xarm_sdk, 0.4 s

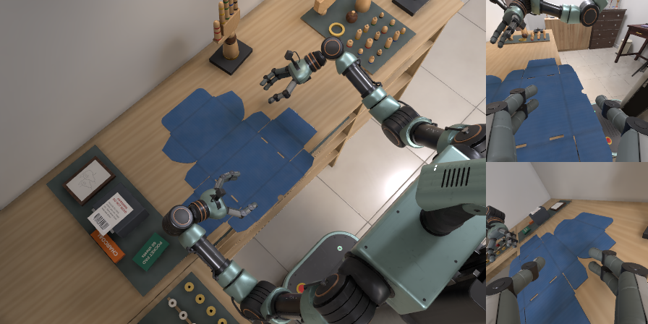R 636 -151 125, 31 85 -44, 77 -49 -40, 65, tips 0 -42 145, 12 41 147, -12 41 146. L 464 138 104, -18 -88 -43, -97 23 -6, 87, tips 0 53 145, 12 -52 147, -12 -52 147. Base. Camera 158 432 1402, 27 -26 -93, -71 -71 -1
right.set_servo_cartesian([635.8, -151.2, 125.3, -137.3, -53.5, 21.2])
right.set_gripper_position(440)
right.move_thumb(0.0, -41.9, 145.3)
right.move_index(11.5, 40.6, 146.5)
right.move_middle(-11.5, 40.5, 146.5)
left.set_servo_cartesian([463.6, 137.8, 103.9, -172.3, -64.0, -110.1])
left.set_gripper_position(588)
left.move_thumb(0.0, 52.5, 145.2)
left.move_index(11.5, -52.0, 146.7)
left.move_middle(-11.5, -51.5, 146.8)
base.move(0.0, 0.0, 0.0)

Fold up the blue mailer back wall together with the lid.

right.set_servo_cartesian([662.6, -148.2, 128.3, -119.0, -47.3, -4.2])
right.set_gripper_position(441)
right.move_thumb(0.0, -42.4, 145.4)
right.move_index(11.5, 40.5, 146.6)
right.move_middle(-11.5, 40.7, 146.5)
left.set_servo_cartesian([460.4, 128.9, 46.6, -171.8, -65.1, -112.1])
left.set_gripper_position(590)
left.move_thumb(0.0, 52.8, 145.2)
left.move_index(11.5, -52.0, 146.3)
left.move_middle(-11.5, -51.8, 146.8)
base.move(0.0, -0.1, 0.0)
